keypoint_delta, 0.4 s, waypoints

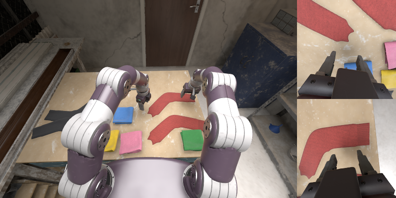R 267 687 566, -6 98 19, 100 6 -2, 59. L -29 679 484, 3 100 1, -39 2 -92, 60. Base. Head 0 52. Camera 1597, 0 79 62, 100 0 0

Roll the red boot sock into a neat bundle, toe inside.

R534519536517505508517495498 L579534520473498511513501487 B500500500
